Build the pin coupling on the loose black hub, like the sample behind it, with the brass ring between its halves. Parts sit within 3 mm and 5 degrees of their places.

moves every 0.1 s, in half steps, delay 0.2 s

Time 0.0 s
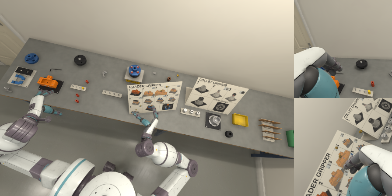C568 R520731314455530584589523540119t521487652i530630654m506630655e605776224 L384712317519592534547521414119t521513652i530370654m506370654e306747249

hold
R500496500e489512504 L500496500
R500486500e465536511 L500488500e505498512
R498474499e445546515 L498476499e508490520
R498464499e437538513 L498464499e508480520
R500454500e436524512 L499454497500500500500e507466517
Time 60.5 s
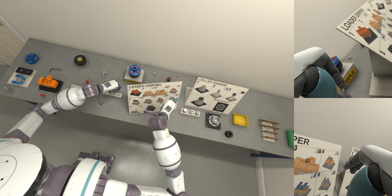C568 R562736325523594526563466570119t521486652i530630654m506630655e567729187 L468760365524595520428531438000t521455653i524430654m509444579e334765314

L466486531500490502500e479486509
L455484542500488500500
L441480554502486500500
L434480560502484500500
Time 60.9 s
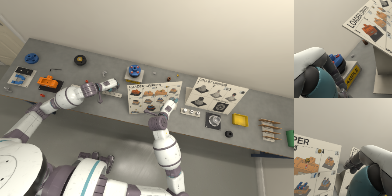C568 R562736325523594526563466570119t521486652i530630654m506630655e567729187 L464758368523595520430530435000t521455653i524430654m509444579e332763315

L426478566504480499500
L421480569505478497500
L418482573505478497500
L418484574502480499500e459480500
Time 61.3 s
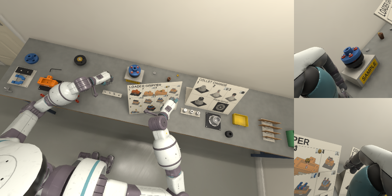C568 R562736325523594526563466570119t521486652i530630654m506630655e567729187 L451754381521595524438532428000t521455653i524430654m509444579e324760315

L420486575502480500500e462476503
L420488575502480500500e467478502
L420492575500478500500e471484501
L418496574500478502500
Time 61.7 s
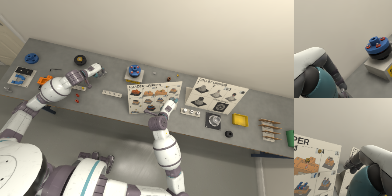C568 R562736325523594526563466570119t521486652i530630654m506630655e567729187 L434751397518594529450534420000t521455653i524430654m509444579e315757315

L418496574501478502500t502492498i501507498
L418498574502480500500
L418502574502480500500
L420502575500478500500
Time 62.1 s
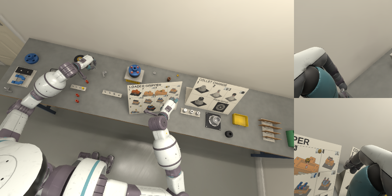C568 R562736325523594526563466570119t521486652i530630654m506630655e567729187 L419750410514594530461533414000t521455653i524430654m509444579e310753315

L419502577500478502500e489482510
L419504577497478503500e490476514
L417506576491478504500
L419508577485480502500
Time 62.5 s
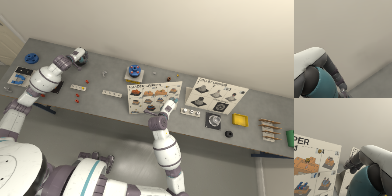C568 R562736325523594526563466570119t521486652i530630654m506630655e567729187 L399750428509594532476533409000t521455653i524430655m509444579e307751316

L421512577481480503500
L424520576480478505500
L435534564483480504500
L449548549489484503500
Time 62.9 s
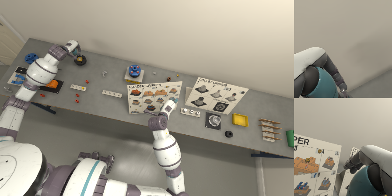C568 R561736325523594526563466570119t521486652i530630654m506630655e567728187 L382752444503597523489523403000t521455653i524430655m509444579e308744322

L470556528495490503500
L486552513
L497542503
L500530498
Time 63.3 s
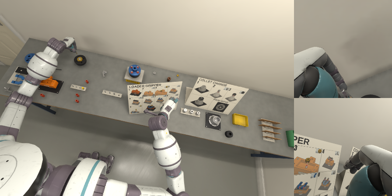C568 R562736325523594526563466570119t521486652i530630654m506630655e567728187 L371761454499599513500513401000t521455653i524430655m509444579e313742326

L502516499
hold
hold
hold
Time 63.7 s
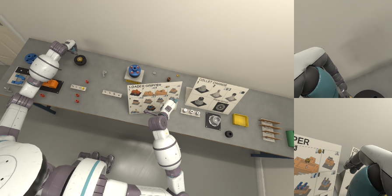C568 R562736325523594526563466570119t521486652i530630654m506630655e567729187 L370768455498599513500513401000t521455653i524430655m509444579e313744325

hold
L499502498500500498500
L499506498
L498508500500500498500
L498506500501500496500e492498498
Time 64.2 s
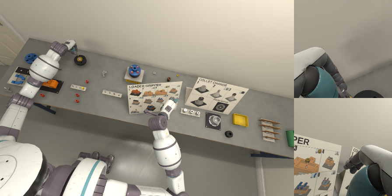C568 R562736325523594526563466570119t521486652i530630654m506630655e567729187 L370768455499599514500514401000t521455653i524430655m509444579e313744324

L499506498
L499504498
L500506500
hold
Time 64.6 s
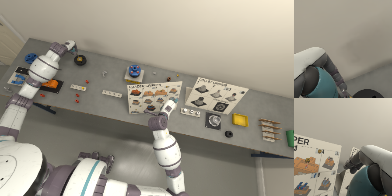C568 R562736325523594526563466570119t521486652i530630654m506630655e567728187 L370769454500599514501514401000t521455653i524430655m509444579e312744324

L500504500
L500504500
L500504500
L500504500
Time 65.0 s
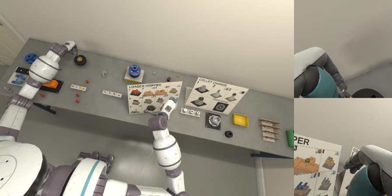C568 R562736325523594526563466570119t521486652i530630654m506630655e567728187 L370770455501599514501514401000t521455653i524430655m509444579e312745323

L500504500
L500506500
L500506500
L500508500
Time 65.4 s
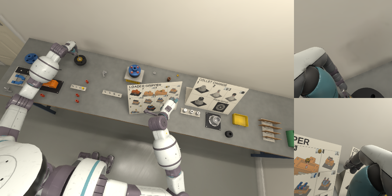C568 R562736325523594526563466570119t521486652i530630654m506630655e567728187 L370771455501599514501514401000t521455653i524430655m509444579e312745323

L500508500
L500508500
L500510500t503492498
L500510500
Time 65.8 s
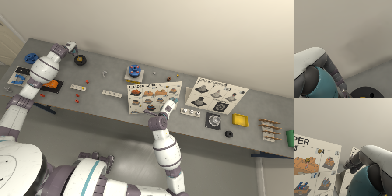C568 R562736325523594526563466570119t521486652i530630654m506630655e567728187 L370773455501599514501514401000t521455653i524430655m509444579e312746323

L500508500
L500506500
L500504500
L500506500
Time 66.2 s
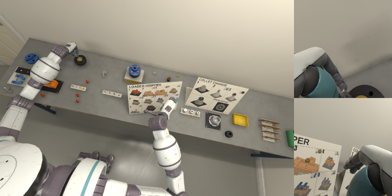C568 R562736325523594526563466570119t521486652i530630654m506630655e567728187 L370775455501599514501514401000t522455653i524430655m509444579e313746322

hold
L500500500
hold
hold
hold
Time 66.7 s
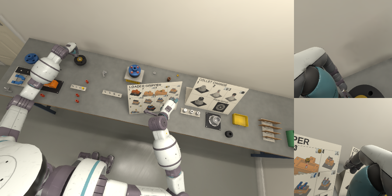C568 R562736325523594526563466570119t521486652i530630654m506630655e567729187 L370775454501599514501514401000t522455653i524430655m509444579e313746322

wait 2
Lt501494498i501506498
Lt500498499i500502499
Lt500501500i500499500
hold
Lt500501500i500499500
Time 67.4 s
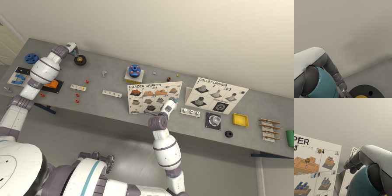C568 R562736325523594526563466570119t521486652i530630654m506630655e567728187 L370775454501599514501514401000t522456653i524429655m509444579e313746322

Li500499500
Lt501503500i500497500
Lt500505500i499495500m500500502
Li499495500m500499505
Lm500500506
Lm500502509
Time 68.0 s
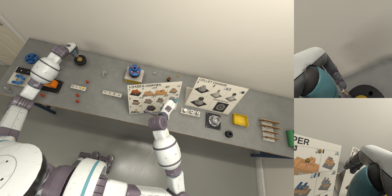C568 R562736325523594526563466570119t521486652i530630654m506630655e567728187 L370775454501599514501514401006t522460653i524424655m509444580e313746322

Lm500502507
hold
Lm499500503
L500498500m499500503
